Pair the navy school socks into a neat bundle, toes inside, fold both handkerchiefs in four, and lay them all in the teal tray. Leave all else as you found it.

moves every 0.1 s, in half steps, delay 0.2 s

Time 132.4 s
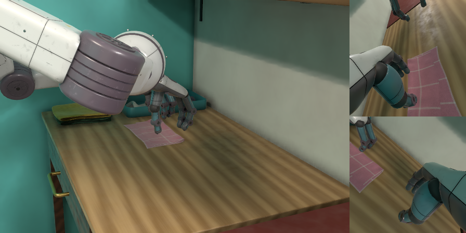C518 R495608563500600500584500555062t521517653i530599654m506599654e468542433 L483621633507599508436499576062t521483653i530401655m506401655e361589623

hold
hold
hold
hold
L491516495496512507500
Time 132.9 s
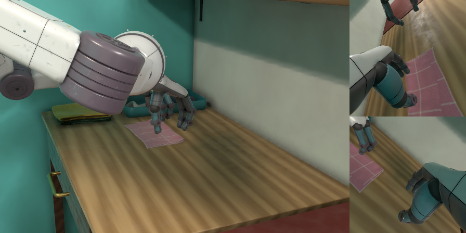C518 R495608563500600500584500555062t521517653i530599654m506599654e468542433 L483621631510599508441500581062t521483653i530401655m506401655e361589623

L484536490494524513500
L485550493490530516500
L493552496491528514500
L498540499494518511500
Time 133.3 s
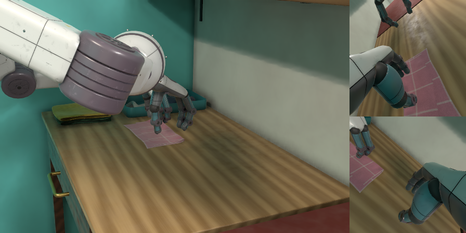C518 R495608563500600500584500555062t521517653i530599654m506599654e468542433 L481626630505600504449499586062t521483653i530401655m506401655e362588624

L498532499
L498524499
L498522499
L500514500
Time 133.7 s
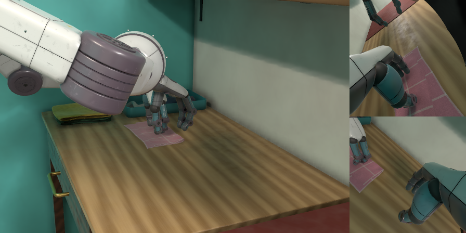C518 R496608563500600500584500555062t521517653i530599654m506599654e468542433 L480634629500600500459500591062t521483653i530401655m506401655e368585625

hold
L500508500
hold
hold
